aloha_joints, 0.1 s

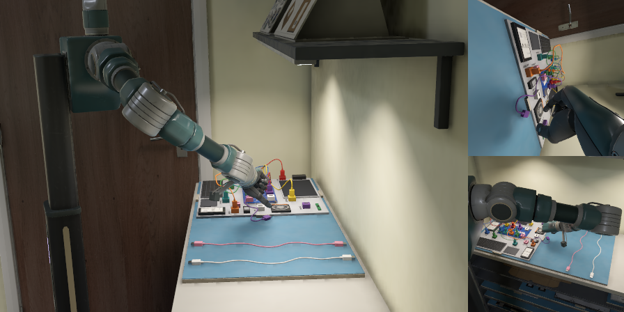R joints 3 77 -42 100 -26 19 29, 457 -305 74, 66 1 -75, 11 99 10, 15, tips 15 27 125, 15 69 126, 6 44 74, -10 41 65, -21 39 60. Torso joints 856. Camera -222 -1780 593, 36 91 -23, 93 -37 -3
[0.049, 1.341, -0.726, 1.752, -0.454, 0.325, 0.504, 0.15, 0.015, 0.027, 0.125, 0.015, 0.069, 0.126, 0.006, 0.044, 0.074, -0.010, 0.041, 0.065, -0.021, 0.039, 0.060, 0.856]

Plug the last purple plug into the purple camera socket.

[0.062, 1.293, -0.697, 1.648, -0.476, 0.535, 0.400, 0.16, 0.015, 0.027, 0.125, 0.015, 0.069, 0.126, 0.006, 0.044, 0.075, -0.010, 0.041, 0.065, -0.021, 0.039, 0.060, 0.856]
